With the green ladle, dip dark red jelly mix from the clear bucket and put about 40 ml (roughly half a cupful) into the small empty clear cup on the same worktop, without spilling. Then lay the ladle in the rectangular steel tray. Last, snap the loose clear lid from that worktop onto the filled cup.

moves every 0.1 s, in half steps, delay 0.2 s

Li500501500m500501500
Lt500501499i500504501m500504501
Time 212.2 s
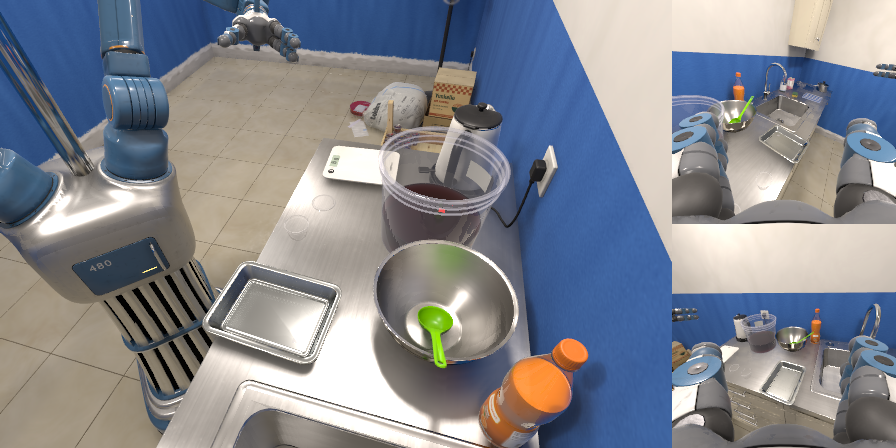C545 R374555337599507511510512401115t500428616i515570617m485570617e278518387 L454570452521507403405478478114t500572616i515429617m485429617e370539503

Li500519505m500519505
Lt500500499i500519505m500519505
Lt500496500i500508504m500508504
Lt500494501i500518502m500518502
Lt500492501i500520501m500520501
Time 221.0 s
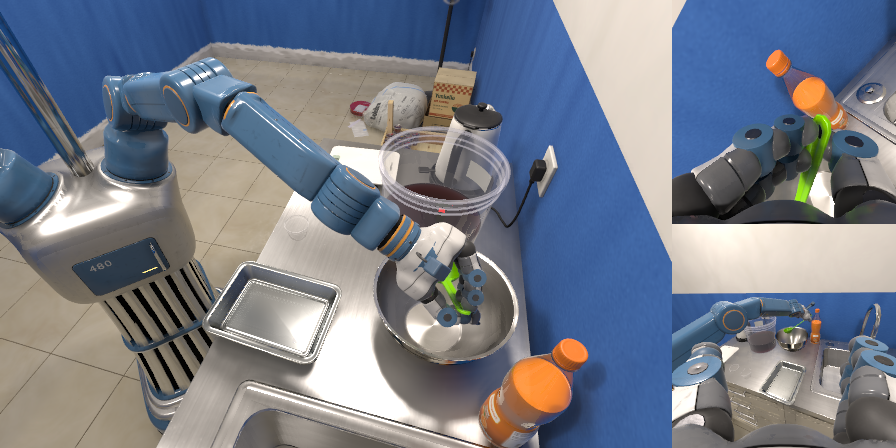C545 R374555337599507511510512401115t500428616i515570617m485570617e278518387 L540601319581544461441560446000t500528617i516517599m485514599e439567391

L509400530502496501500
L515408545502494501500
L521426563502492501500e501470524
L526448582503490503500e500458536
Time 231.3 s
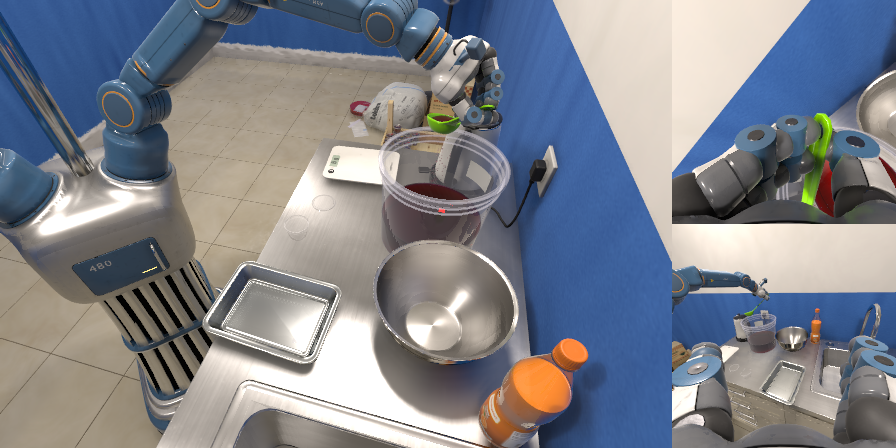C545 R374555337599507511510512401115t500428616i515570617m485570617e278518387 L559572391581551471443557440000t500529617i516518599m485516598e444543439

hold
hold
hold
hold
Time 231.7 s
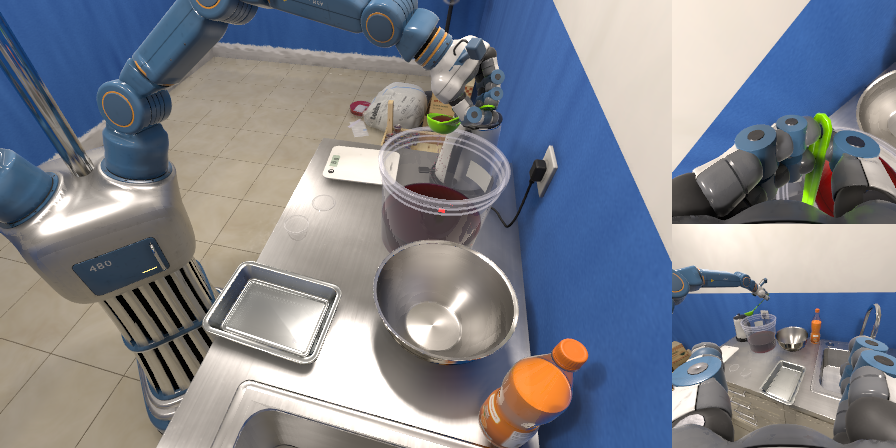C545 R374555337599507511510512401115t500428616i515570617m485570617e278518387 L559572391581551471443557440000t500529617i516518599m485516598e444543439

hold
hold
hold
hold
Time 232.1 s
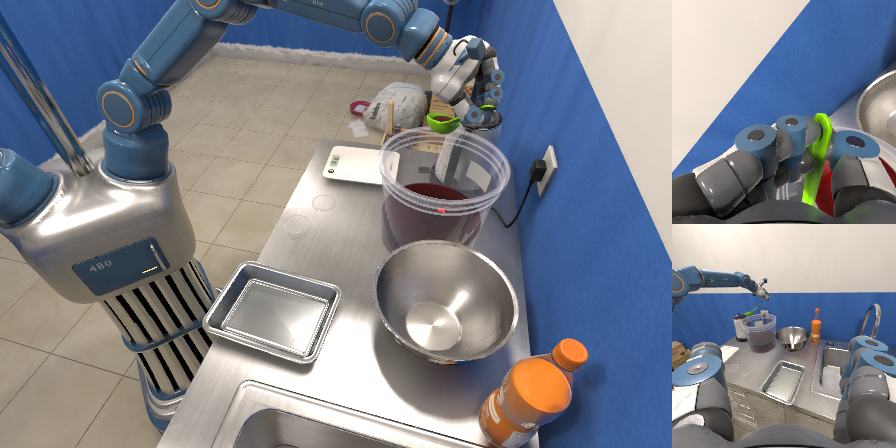C545 R374555337599507511510512401115t500428616i515570617m485570617e278518387 L559572391581551471443557440000t500529617i516518599m485516598e444543439

hold
hold
hold
hold
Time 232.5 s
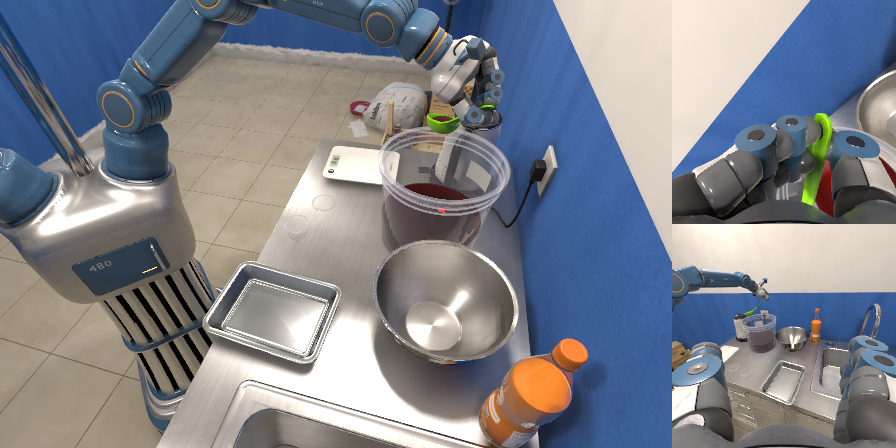C545 R374555337599507511510512401115t500428616i515570617m485570617e278518387 L559572391581551471443557440000t500529617i516518599m485516598e444543439

hold
hold
hold
hold
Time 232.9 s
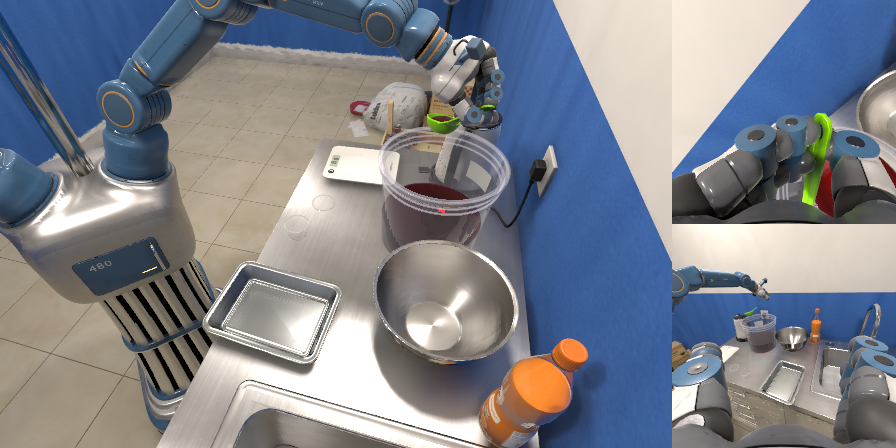C545 R374555337599507511510512401115t500428616i515570617m485570617e278518387 L559572391581551471443557440000t500529617i516518599m485516598e444543439

hold
hold
hold
hold
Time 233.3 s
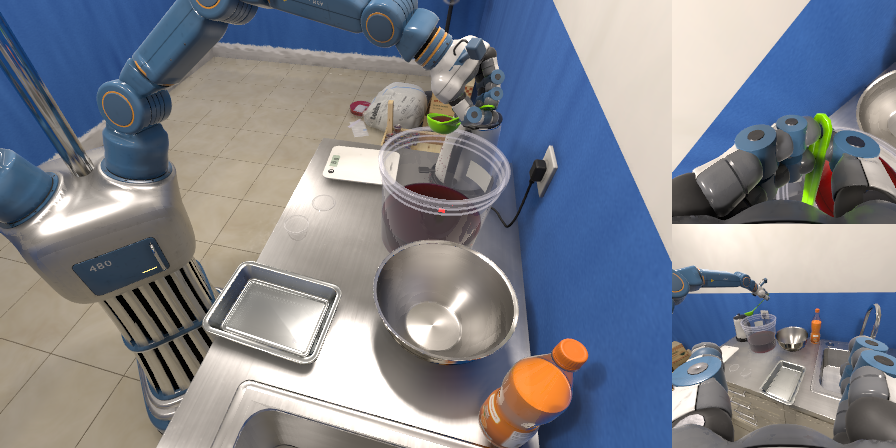C545 R374555337599507511510512401115t500428616i515570617m485570617e278518387 L559572391581551471443557440000t500529617i516518599m485516598e444543439

hold
hold
hold
hold
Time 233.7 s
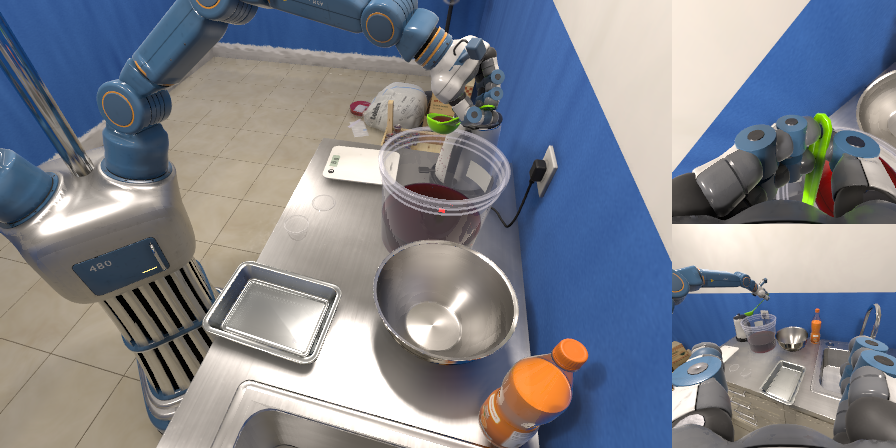C545 R374555337599507511510512401115t500428616i515570617m485570617e278518387 L559572391581551471443557440000t500529617i516518599m485516598e444543439

hold
hold
hold
hold
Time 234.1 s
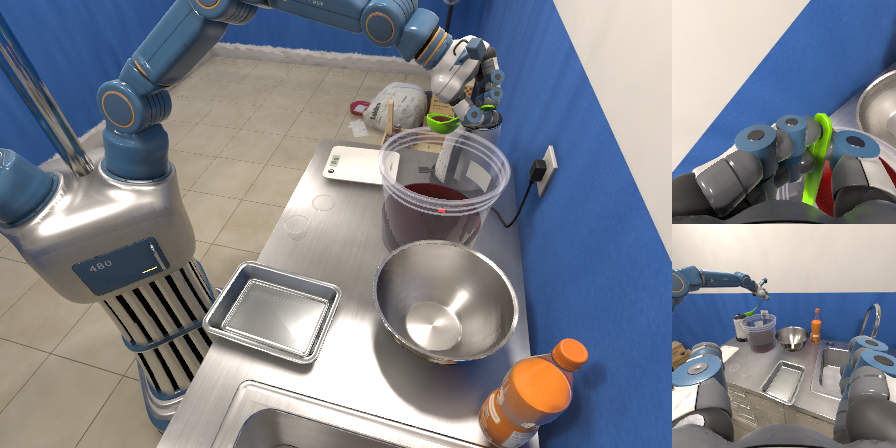C545 R374555337599507511510512401115t500428616i515570617m485570617e278518387 L559572391581551471443557440000t500529617i516518599m485516598e444543439

hold
hold
hold
hold
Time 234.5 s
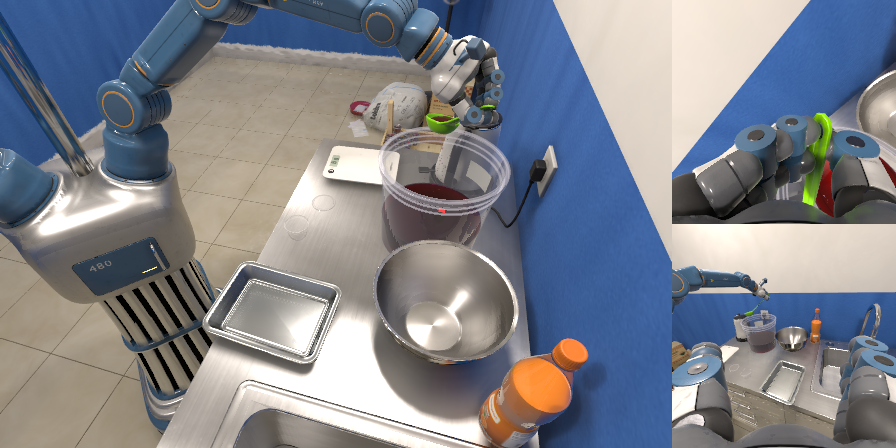C545 R374555337599507511510512401115t500428616i515570617m485570617e278518387 L559572391581551471443557440000t500529617i516518599m485516598e444543439

hold
hold
hold
hold
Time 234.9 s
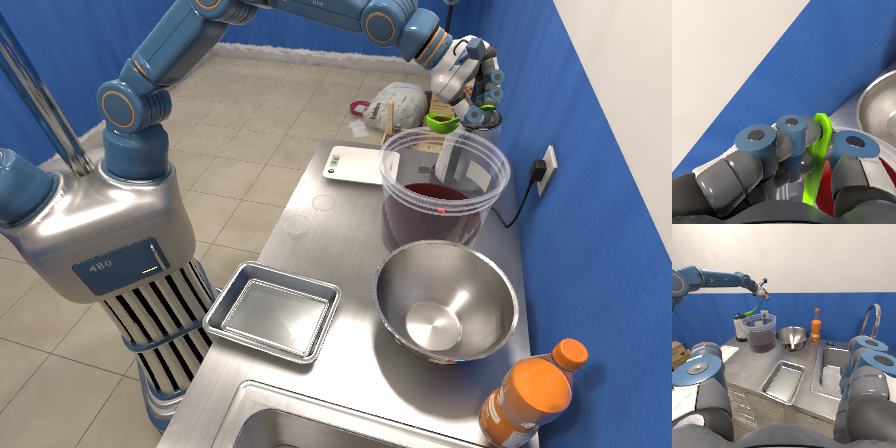C545 R374555337599507511510512401115t500428616i515570617m485570617e278518387 L559572391581551471443557440000t500529617i516518599m485516598e444543439

hold
hold
hold
hold
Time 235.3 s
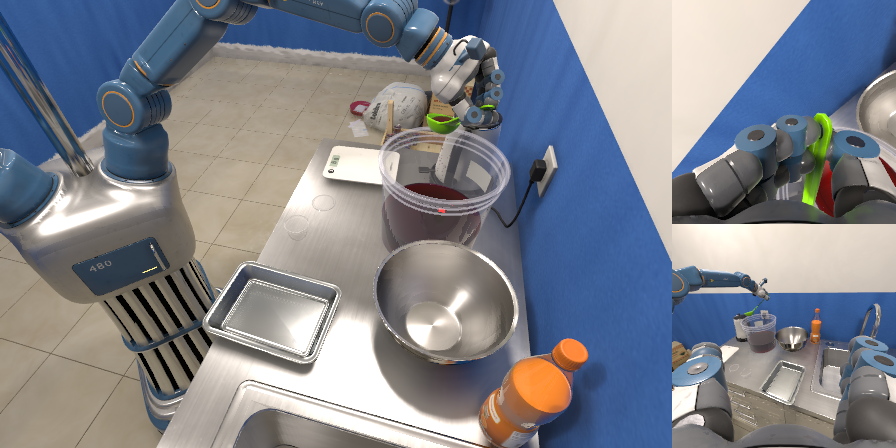C545 R374555337599507511510512401115t500428616i515570617m485570617e278518387 L559572391581551471443557440000t500529617i516518599m485516598e444543439

hold
hold
hold
hold
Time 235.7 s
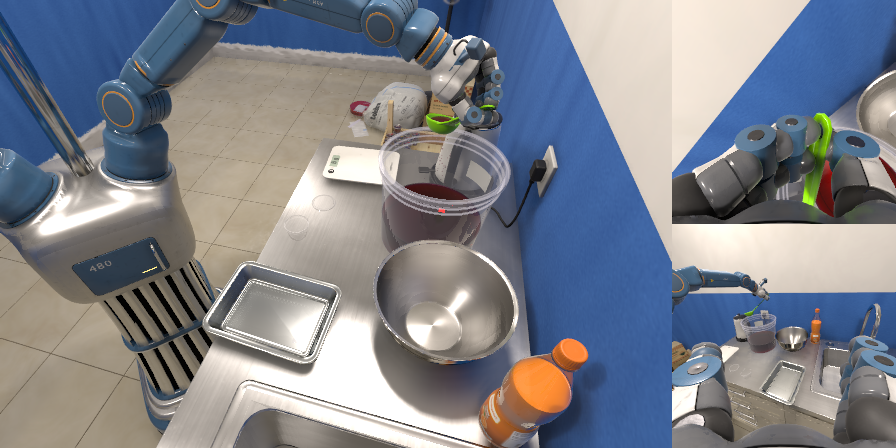C545 R374555337599507511510512401115t500428616i515570617m485570617e278518387 L559572391581551471443557440000t500529617i516518599m485516598e444543439

L487500497503500500500
L473502492507500498500
L458502485509496495500
L445504482509492495500
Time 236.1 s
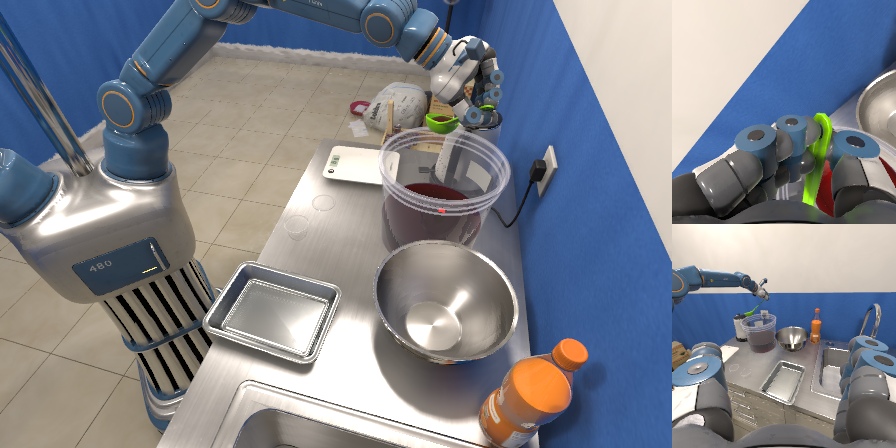C545 R374555337599507511510512401115t500428616i515570617m485570617e278518387 L557572390581551472443558441000t500529617i516518599m485516598e442540438

L441504484507482495500
L445504492504472495500
L447500499501466496500
L446502503501462496500e462478467
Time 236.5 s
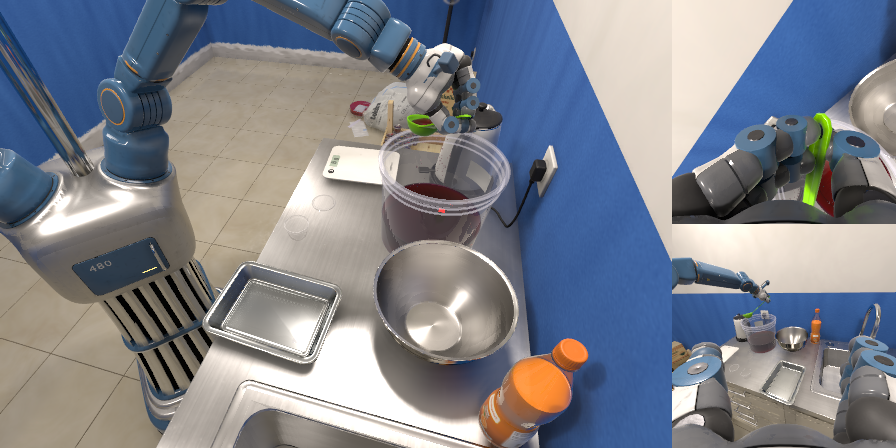C545 R374555337599507511510512401115t500428616i515570617m485570617e278518387 L547573387585549480449563441000t500529617i516518599m485516598e434533434

L445512505501460496500
L443524503502462494500
L444540506502464494500
L444554506504466495500
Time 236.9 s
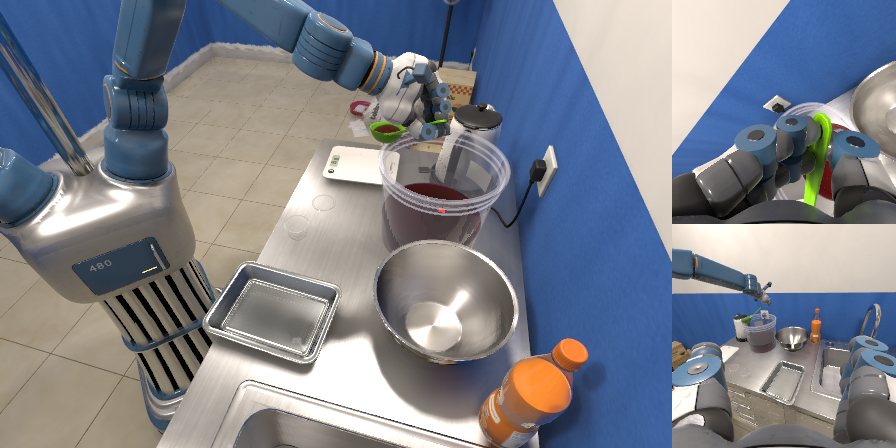C545 R374555337599507511510512401115t500428616i515570617m485570617e278518387 L534575387589546506472564429000t500529617i516518599m485516598e425528426

L445566505503470497500
L448574504503474497500
L451580504505478497500
L452582505505478497500
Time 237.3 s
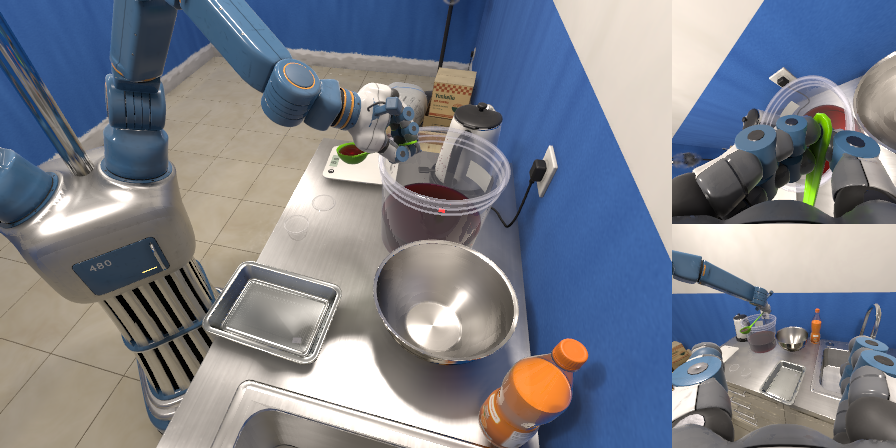C545 R374555337599507511510512401115t500428616i515570617m485570617e278518387 L524585388587542524489566426000t500529617i516517599m485516597e424528420

L451584504504478498500
L451582504504478498500
L452578505503480497500
L455576505503482497500
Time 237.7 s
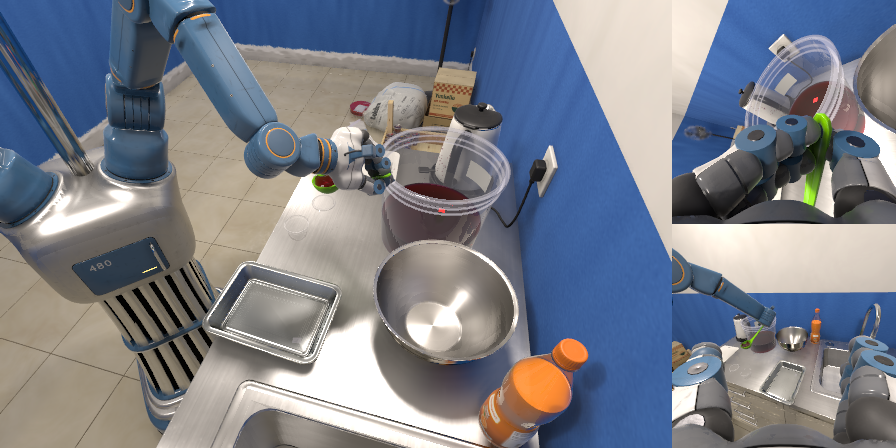C545 R374555337599507511510512401115t500428616i515570617m485570617e278518387 L513603389583539540503568427000t500529617i516517599m485516598e425534410

L465570505501488498500
L474558507500494497500
L478534508498498490500
L477510510494498485500
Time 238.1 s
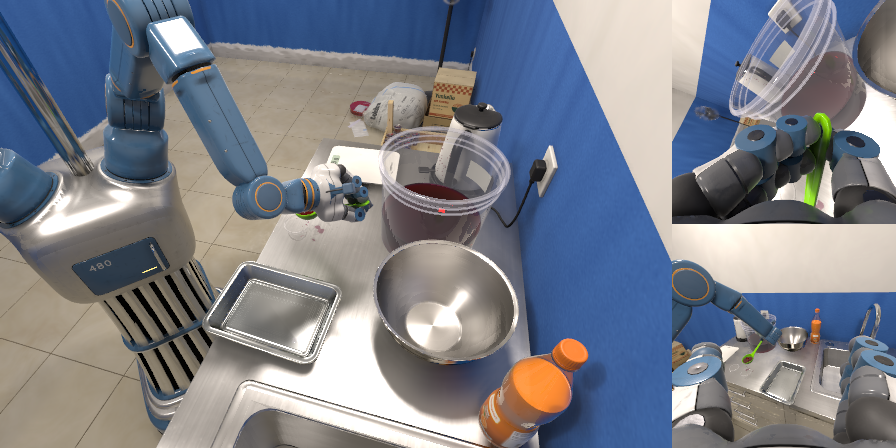C545 R374555337599507511510513401115t500428616i515570617m485570617e278518387 L503621390578536551514569429000t500529617i516517599m485516598e426543397

L474490510492498481500
L471476510490500477500
L470470512490500474500
L469472513490500474500
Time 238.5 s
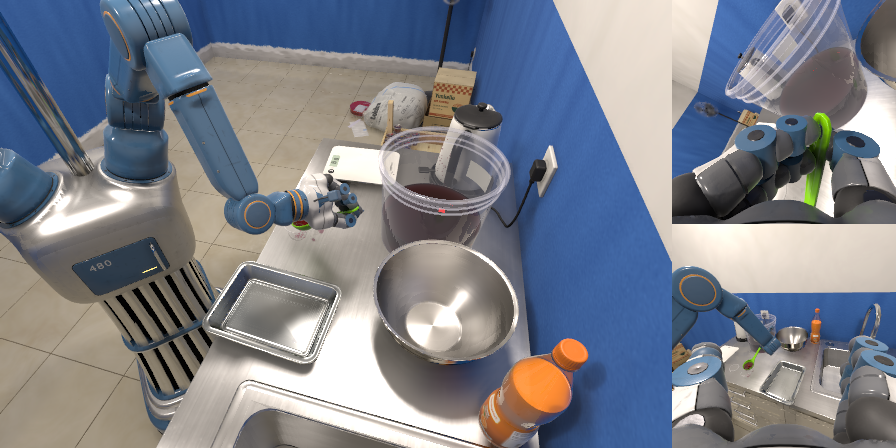C545 R374555337599507511510512401115t500428616i515570617m485570617e278518387 L498623392582528550524563426000t500529617i516517599m485516598e423542395

L469474513491500473500
L466474514491500473500
L463478514490500474500
L462480516490500474500
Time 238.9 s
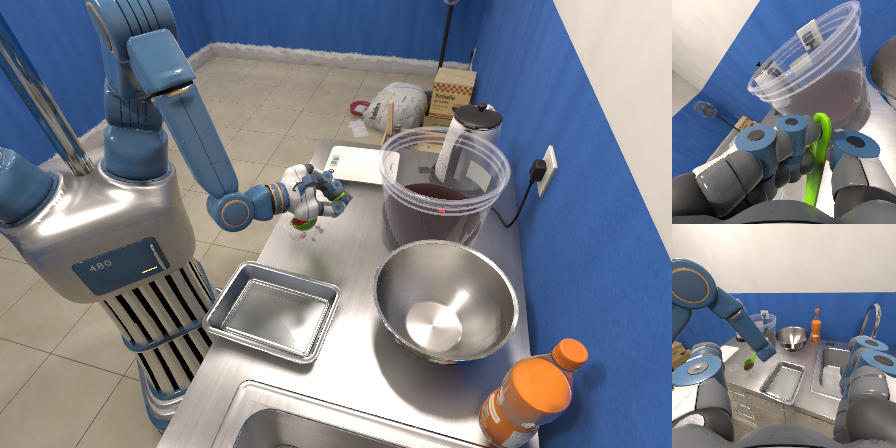C545 R374555337599507511510512401115t500428616i515570617m485570617e278518387 L491617394587514548535551422000t500529617i516517599m485516598e419540395

L459482516491498473500
L456484516491498473500
L449486518488500470500
L444488522488500467500
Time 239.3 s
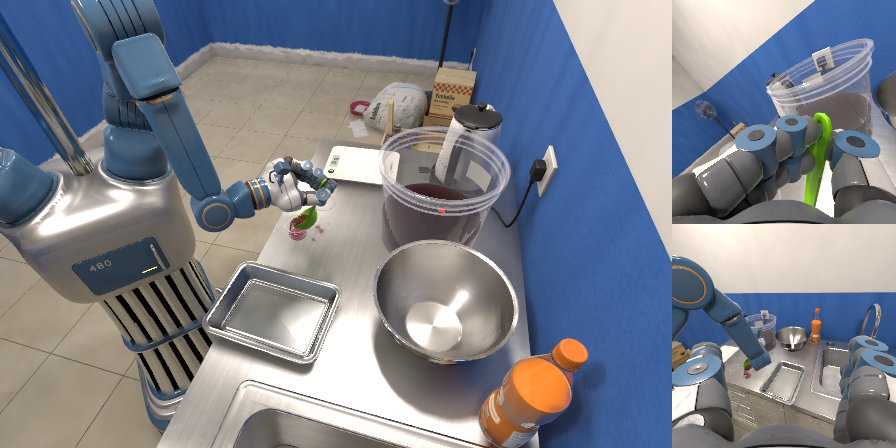C545 R374555337599507511510512401115t500428616i515570617m485570617e278518387 L482613397588500548544537418000t500529617i516517599m485516598e416540391

L443492523488498467500
L443494523488498467500
L441496522488500467500e465534454
L444500522489500468500e450538447
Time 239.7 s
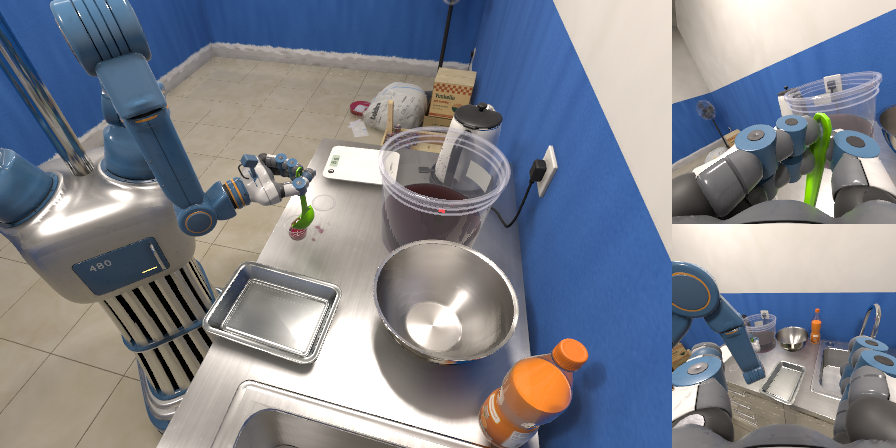C545 R374555337599507511510512401115t500428616i515570617m485570617e278518387 L470610402586484548551518416000t500529617i516517599m485516598e411544385

L452500518490498471500e455538454
L460502514492498478500e462532464
L473502512494498485500e467526474
L484502507496500489500e472520480
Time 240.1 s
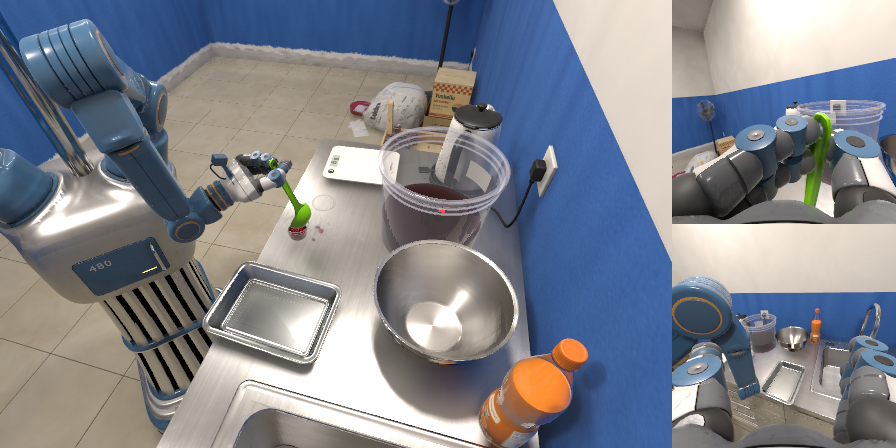C545 R374555337599507511510513401115t500428616i515570617m485570617e278518387 L459610406581469550552499415000t500529617i516517599m485516598e402552375

L492500504
L496500502498498499500
hold
hold
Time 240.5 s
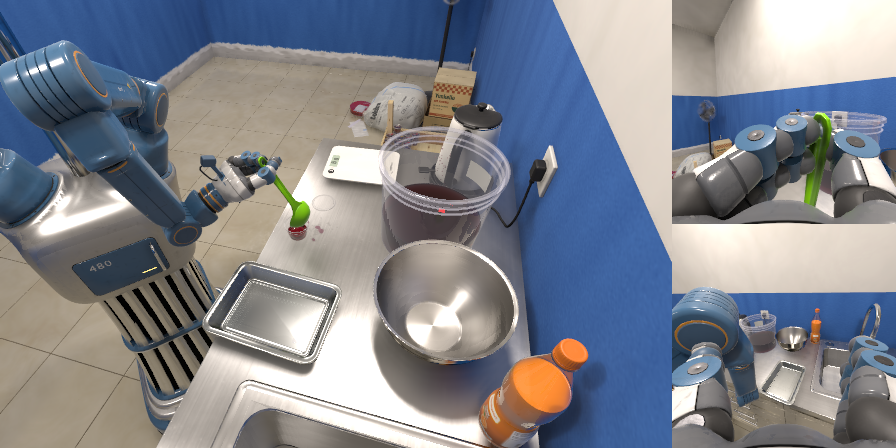C545 R374555337599507511510513401115t500428616i515570617m485570617e278518387 L455611407578464551552494415000t500529617i516517599m485516598e398554373

hold
hold
hold
hold
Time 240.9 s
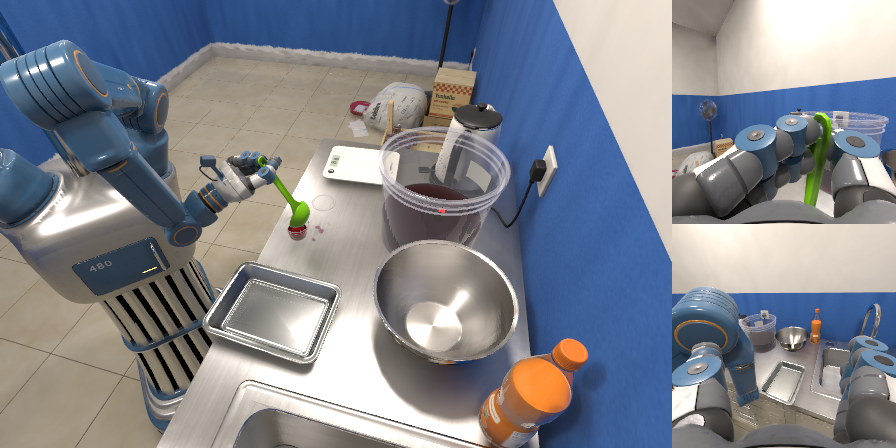C545 R374555337599507511510512401115t500428616i515570617m485570617e278518387 L455611407578465552553494415000t500529617i516517599m485516598e398554373

hold
hold
hold
hold
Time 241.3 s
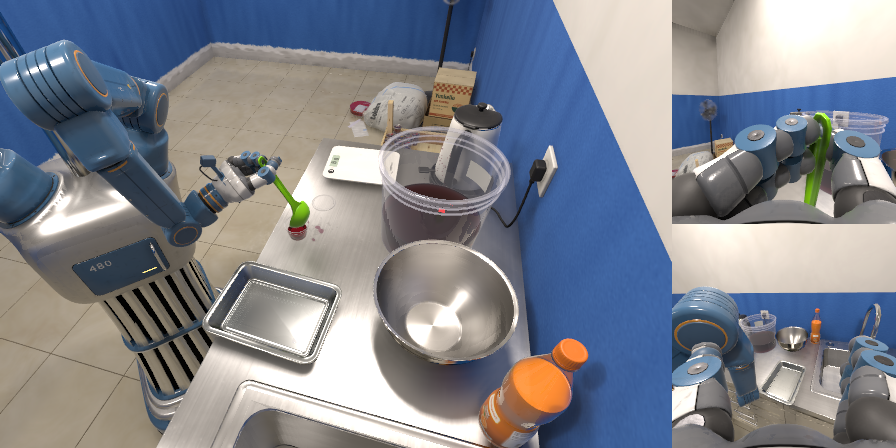C545 R374555337599507511510512401115t500428616i515570617m485570617e278518387 L455611407578465552553494415000t500529617i516517599m485516598e398554373

hold
hold
hold
hold
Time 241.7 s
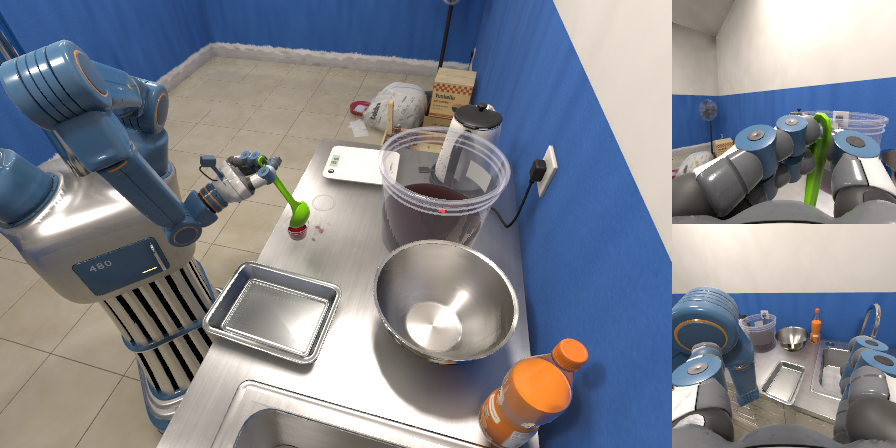C545 R374555337599507511510512401115t500428616i515570617m485570617e278518387 L455611407578465552553494415000t500529617i516517599m485516598e398554373

hold
hold
hold
hold
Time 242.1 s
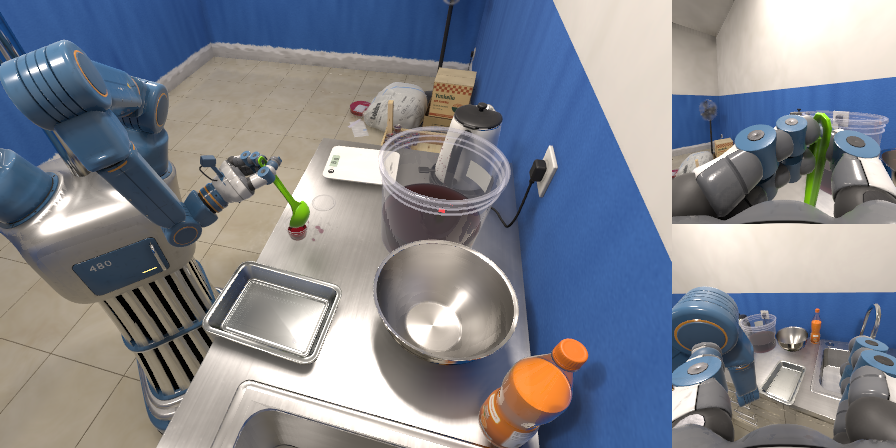C545 R374555337599507511510512401115t500428616i515570617m485570617e278518387 L455611407578465552553494415000t500529617i516517599m485516598e398554373

hold
hold
hold
hold
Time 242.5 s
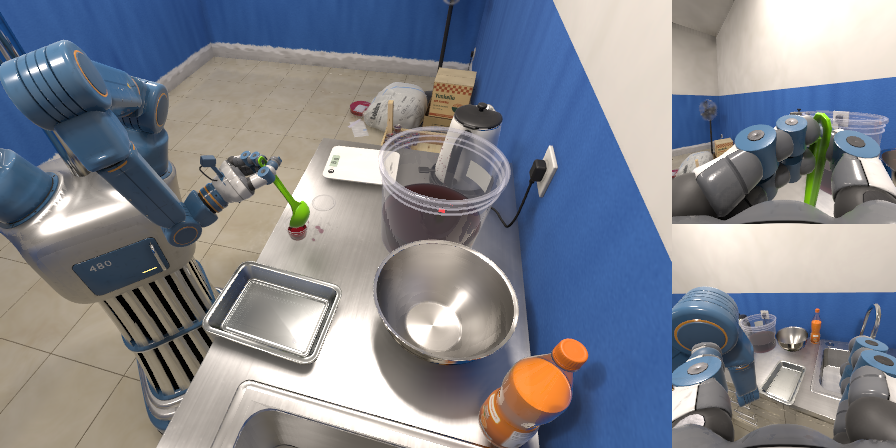C545 R374555337599507511510512401115t500428616i515570617m485570617e278518387 L455611407578465552553494415000t500529617i516517599m485516598e398554373

hold
hold
L511496496501500506500
L525490492504500514500
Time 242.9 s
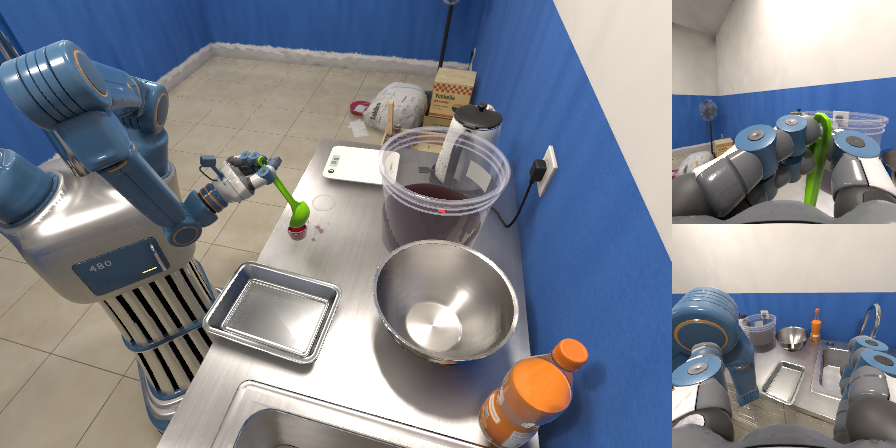C545 R374555337599507511510512401115t500428616i515570617m485570617e278518387 L455611407578465552553494415000t500529617i516517599m485516598e398554373

L540486486508500522500
L552482480510502529500
L557484477512502533500
L557488474515502533500
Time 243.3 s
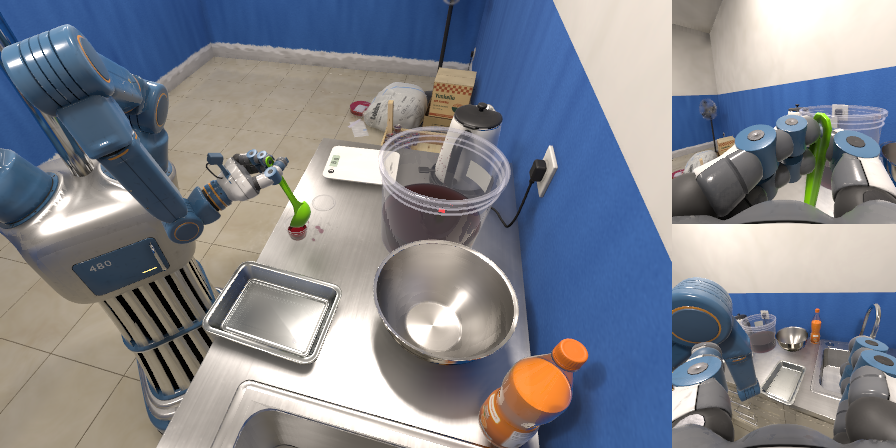C545 R374555337599507511510512401115t500428616i515570617m485570617e278518387 L462609405582473550553504415000t500529617i516517599m485516598e402546379

L549494465516506531500
L538500453520512529500
L518506443524520522500
L500510436523524513500
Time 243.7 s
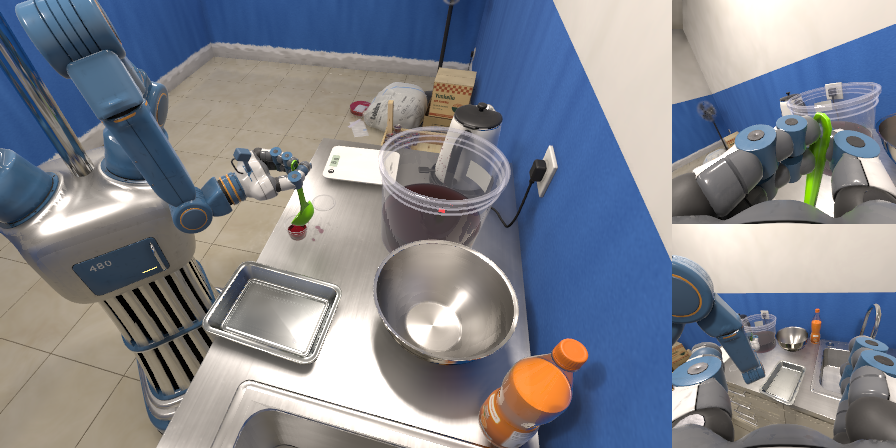C545 R374555337599507511510512401115t500428616i515570617m485570617e278518387 L473607399587486547549523416000t500529617i516517599m485516598e405540386

L487514433524528509500
L481516434525530507500
L477518436523528506500
L476520437523528506500
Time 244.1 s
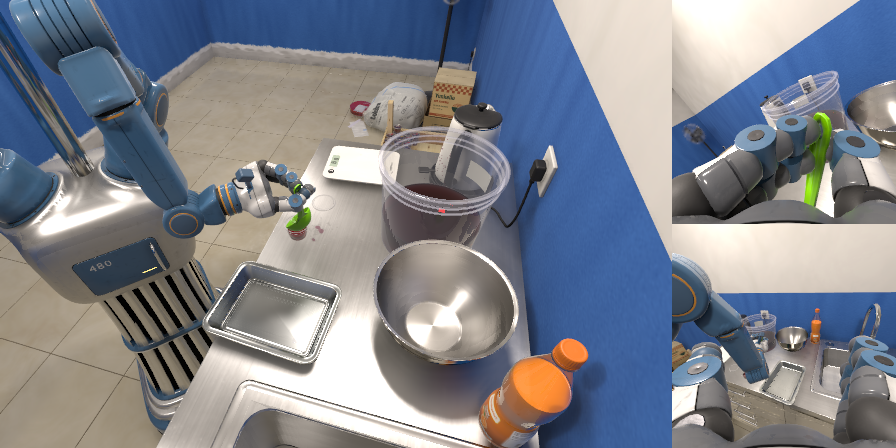C545 R374555337599507511510513401115t500428616i515570617m485570617e278518387 L473609384596491527528545415000t500529617i516517599m485516598e401541383

L475522439523528506500
L471524441523528506500
L468524444523528506500
L469524447523528506500
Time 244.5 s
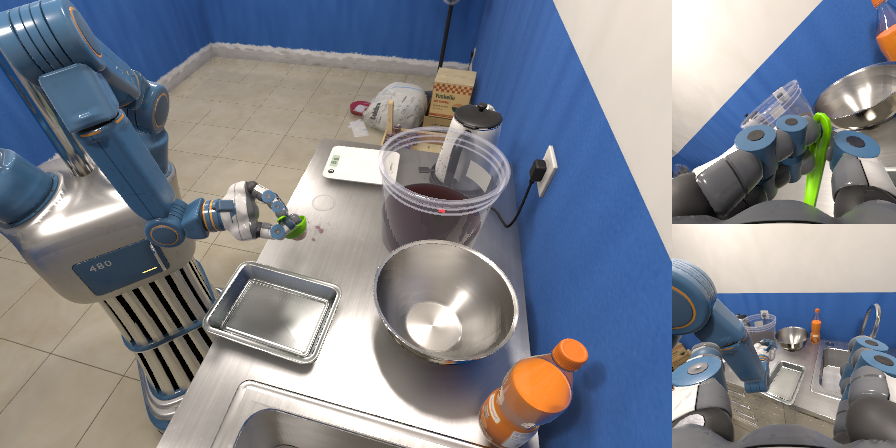C545 R374555337599507511510512401115t500428616i515570617m485570617e278518387 L469613372599492507511559420000t500529617i516517599m485516598e397543380

L467524448523528506500
L465526451523528506500
L464526453523530506500
L462528454523530506500
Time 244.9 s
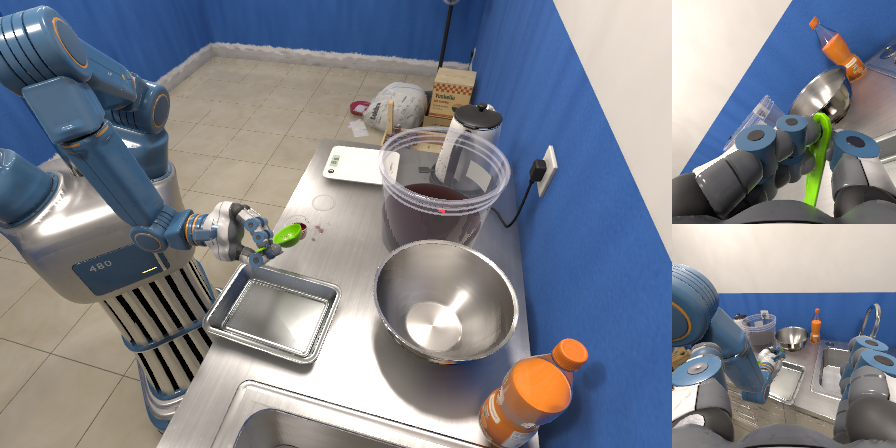C545 R374555337599507511510512401115t500428616i515570617m485570617e278518387 L461619358598498483490574434000t500529617i516517599m485516598e391546377

L461528459523528506500
L460528460525528507500
L459526462525528507500
L458528466523528506500
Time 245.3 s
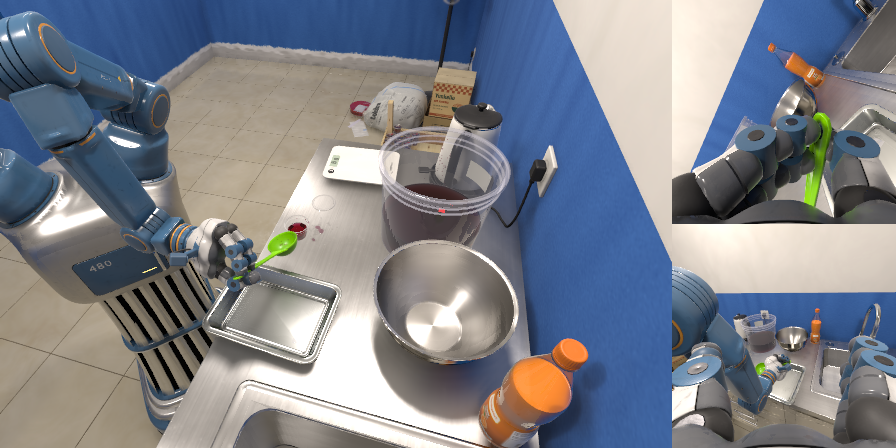C545 R374555337599507511510512401115t500428616i515570617m485570617e278518387 L454625350593506465476583449000t500529617i516517599m485516598e389546376

L458528469523528506500
L458528472523528506500
L459526475523528506500
L458526479525528507500
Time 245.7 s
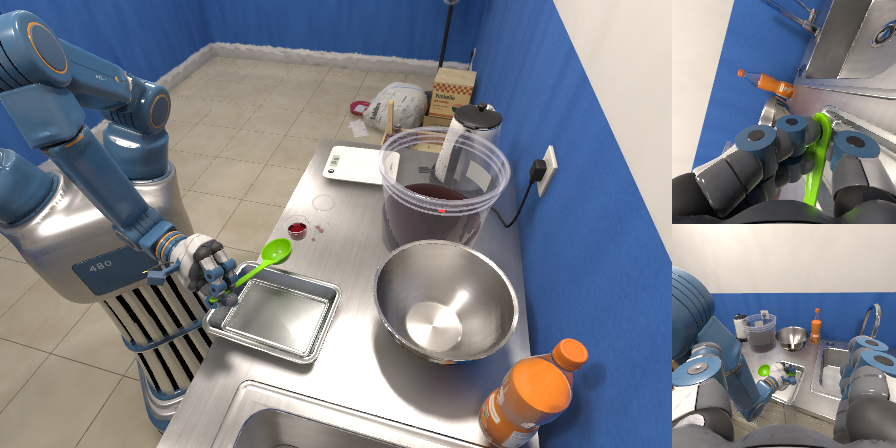C545 R374555337599507511510512401115t500428616i515570617m485570617e278518387 L445631342584518448463588472000t500529617i516517599m485516598e386545377

L458526482524528509500
L457524483522528508500
L458522485523528506500
L460526489523528506500
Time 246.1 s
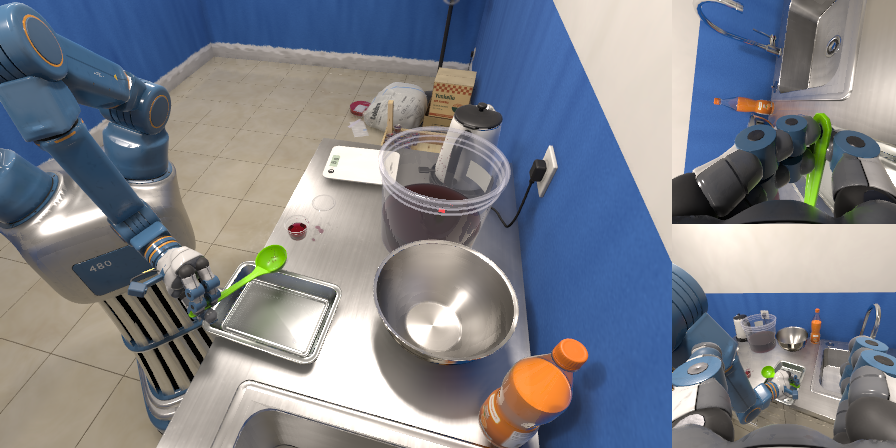C545 R374555337599507511510512401115t500428616i515570617m485570617e278518387 L436637337570533437455589496000t500529617i516517599m485516598e385543378

L469548493519522505500
L478568495515516504500e500544464
L488568498
L497554500e515548468
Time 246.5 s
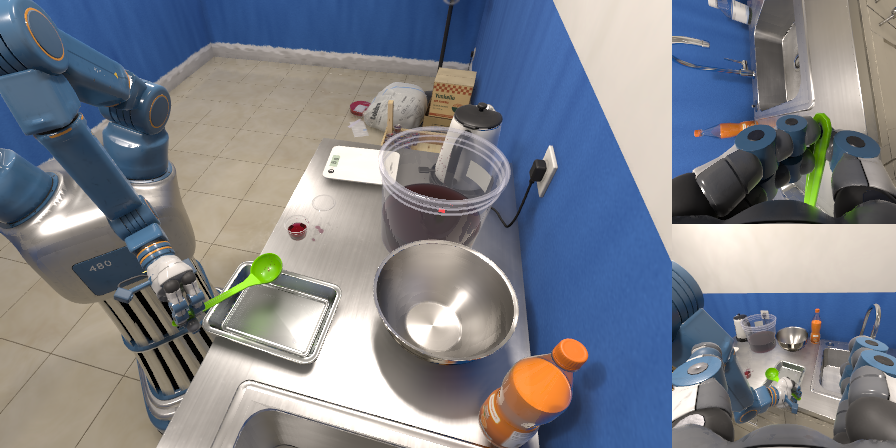C545 R374555337599507511510512401115t500428616i515570617m485570617e278518387 L428644334556546431453586519000t500529617i516517599m485516598e386543378

L499538502
L500524503
hold
Li499496502m499500500
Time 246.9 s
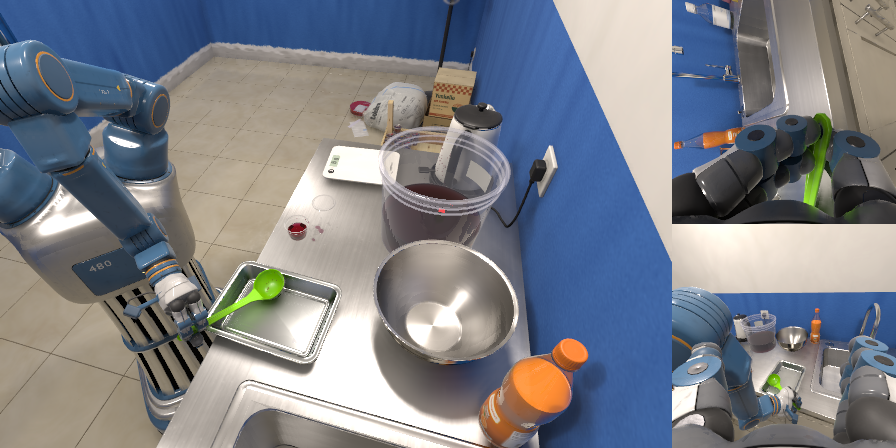C545 R374555337599507511510513401115t500428616i515570617m485570617e278518387 L426657334553549430453585524000t500529617i516518599m485516598e387554371

L500500500i499493505
Li498493505m499501500
Li498493504m499503499
L500500500499502502500i498496501m499506496
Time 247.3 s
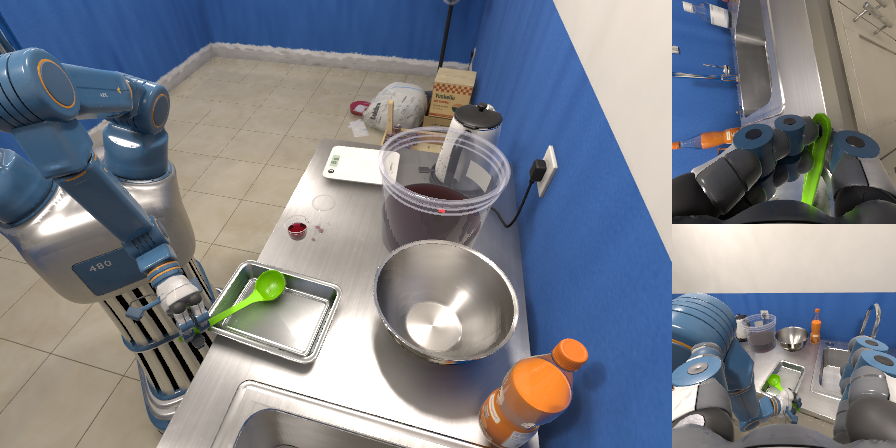C545 R374555337599507511510512401115t500428616i515570617m485570617e278518387 L426658334553549431453585524000t500528617i515515600m485514598e387555370

Li500500497m499507494
hold
hold
hold
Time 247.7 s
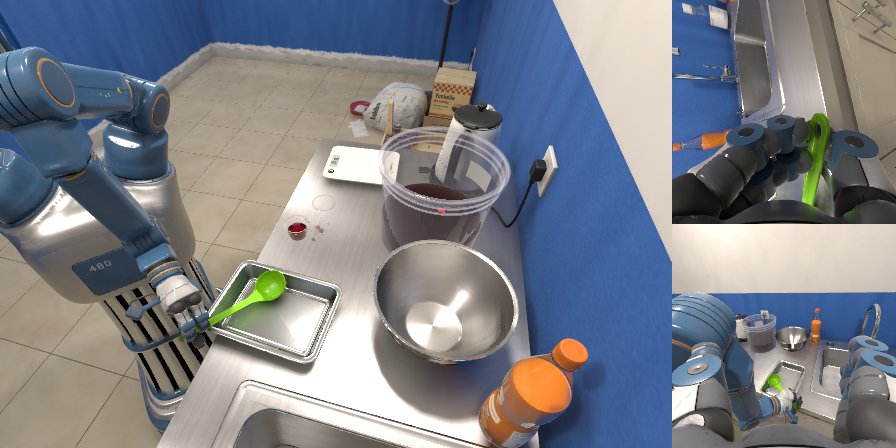C545 R374555337599507511510512401115t500428616i515570617m485570617e278518387 L426658334553549431454585525000t500528617i514511600m485515598e387554371

hold
hold
hold
hold
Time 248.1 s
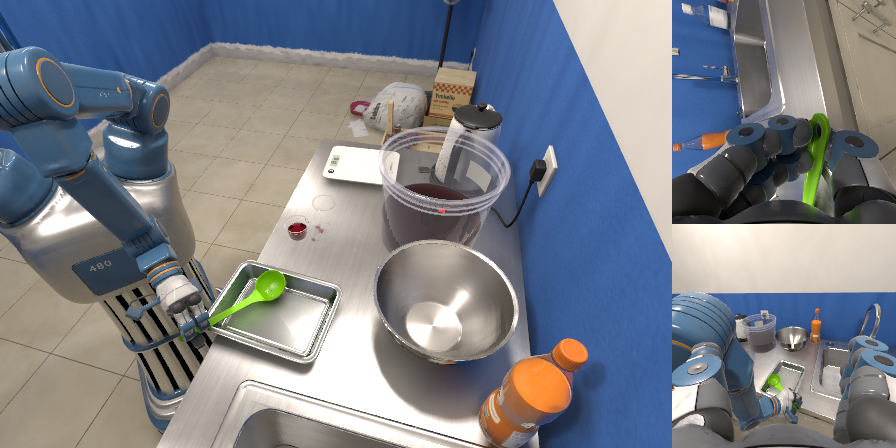C545 R374555337599507511510512401115t500428616i515570617m485570617e278518387 L426658334553549431454585525000t500528617i514512599m485515598e387554371

hold
hold
hold
hold
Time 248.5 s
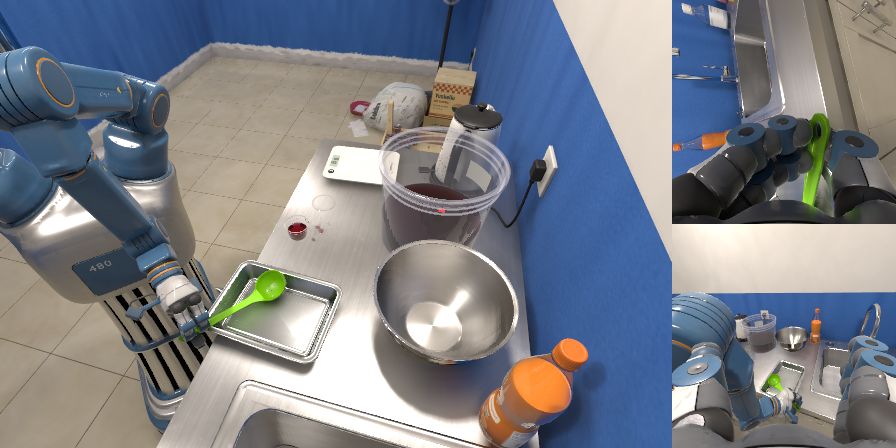C545 R374555337599507511510512401115t500428616i515570617m485570617e278518387 L426658334553549431454585525000t500528617i514512599m485515598e387554371

hold
hold
L500482500
L500460500
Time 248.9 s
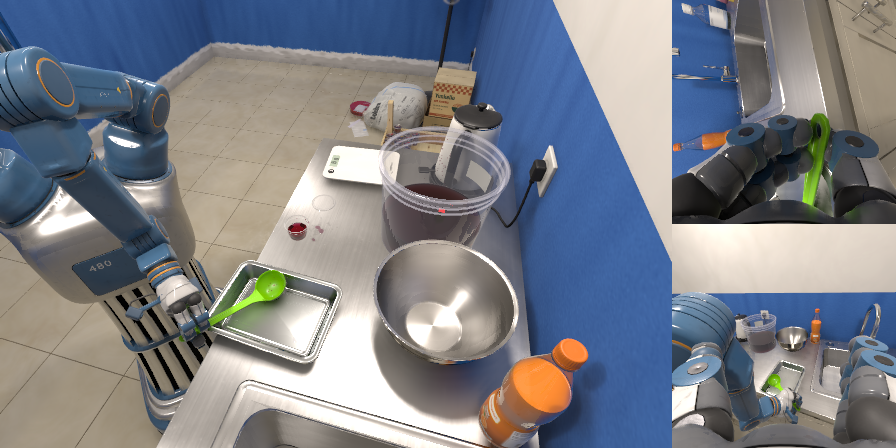C545 R374555337599507511510512401115t500428616i515570617m485570617e278518387 L426658334553549431454585525000t500528617i514512599m485515598e387554371

L504434501495498503500
L513416503495496503500i501507496m500501500
L527406508495494506500i502507495m501500500
L541404513494492508500i503507495m502499500
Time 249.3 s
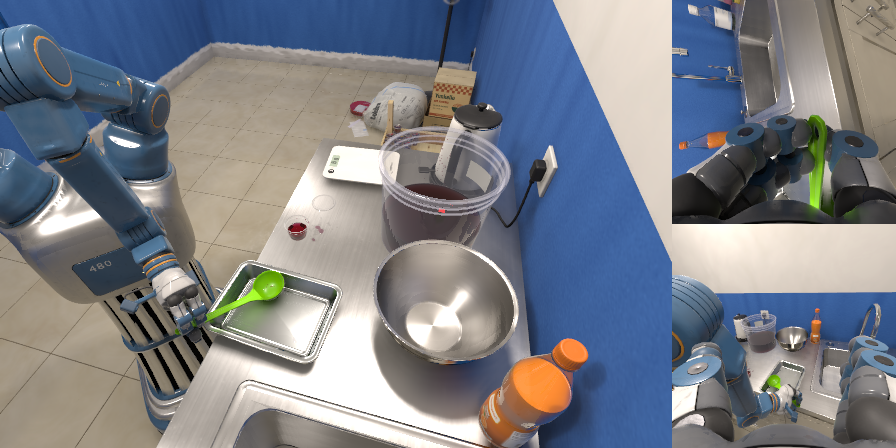C545 R374555337599507511510513401115t500428616i515570617m485570617e278518387 L427647334553549430453585524000t500528617i514511599m484516598e388542380

L556408517491490508500i504507495m502499499
L565412519491488508500i504507494m501500498
L565416521491486508500i504507494m501502498
L565418521490486510500
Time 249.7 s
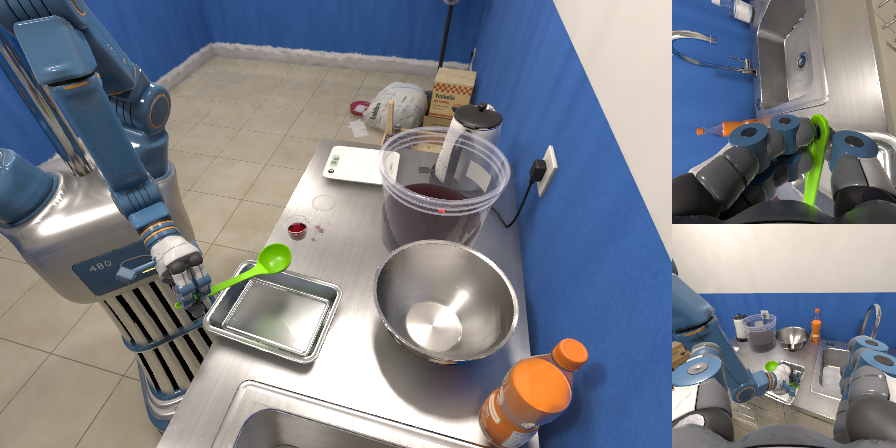C545 R374555337599507511510512401115t500428616i515570617m485570617e278518387 L435629337554548431448583517000t500528617i515514599m485514598e394530394

L567418523490486510500
L568418524490486510500
L568418524491488508500
L570420525492488509500
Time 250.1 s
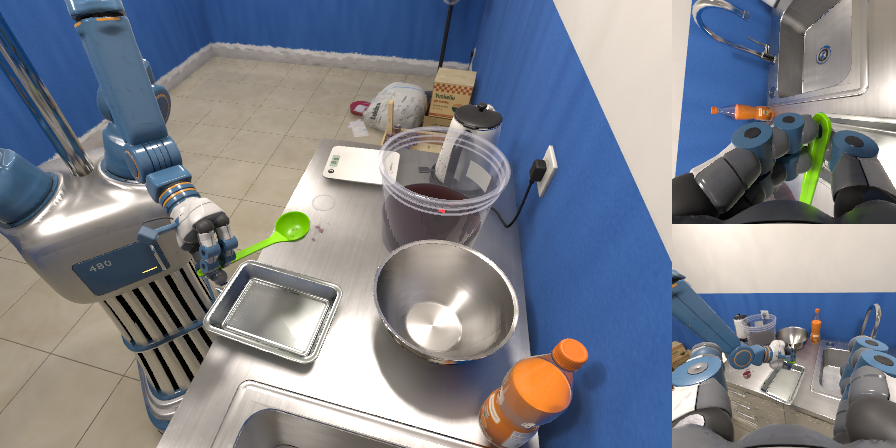C545 R374555337599507511510512401115t500428616i515570617m485570617e278518387 L449611341558547433441580505000t500528617i517516599m485514598e401520415

L571422526491486511500
L573426528490484510500
L576432530490484510500e508498547
L580436531488486511500e507500536
